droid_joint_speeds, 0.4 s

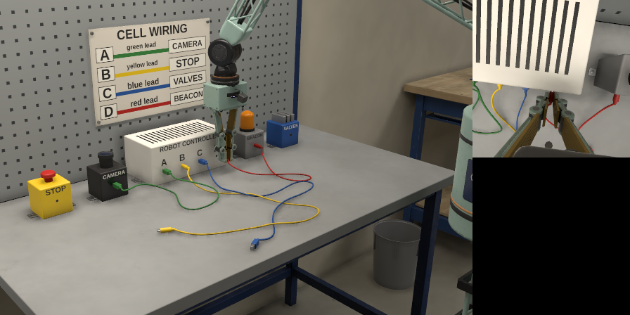R joints 62 56 94 0 30 28, 420 -740 63, 0 0 -100, -100 0 0, 11. Torso joints 281. Base. Camera 1589 652 711, -62 -71 -34, -75 66 0

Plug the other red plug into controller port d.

[0.03, 0.04, -0.13, 0.00, 0.09, -0.03, 1.00, 0.000, 0.000, 0.000, 0.000]
